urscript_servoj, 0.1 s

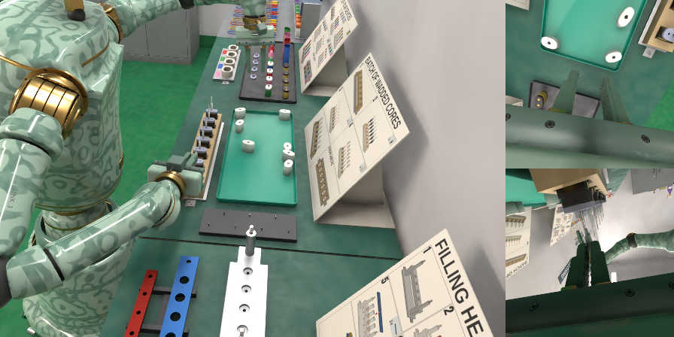R joints -14 62 7 139 137 -43 121, 359 -159 114, 27 95 -15, -96 28 1, 5. L joints 113 49 -86 99 -118 112 -81, 542 233 170, 7 -12 -99, -99 8 -8, 30. Torso joints 225. Base. Camera 411 -941 678, 10 79 -60, 100 -8 5
servoj([-0.2435, 1.0773, 0.1164, 2.4183, 2.3924, -0.7589, 2.1107]) # right
rq_move(243) # right
servoj([1.9688, 0.8550, -1.5039, 1.7239, -2.0541, 1.9600, -1.4108]) # left
rq_move(185) # left
set_torso([0.225])
set_base([0.000, 0.000, 0.0000])

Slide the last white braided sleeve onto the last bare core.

servoj([-0.2404, 1.0568, 0.0843, 2.3984, 2.3830, -0.7693, 2.0833]) # right
rq_move(240) # right
